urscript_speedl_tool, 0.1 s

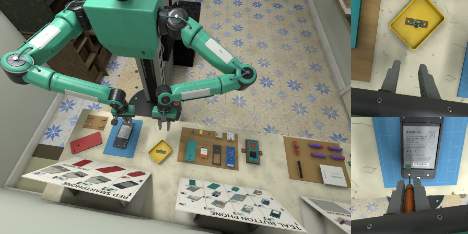R -273 860 458, 0 100 1, -100 0 2, 15. L -71 832 394, -6 94 -33, -99 0 16, 31. Base. Camera 1751, -1 88 48, 100 2 0

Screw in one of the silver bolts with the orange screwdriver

speedl(in_tool([0.001, -0.004, 0.003, -0.02, -0.03, -2.20]), a=5) # right
rq_move(255) # right
speedl(in_tool([0.000, 0.000, 0.000, 0.00, 0.00, 0.00]), a=5) # left
rq_move(183) # left
set_base([0.000, 0.000, 0.00])
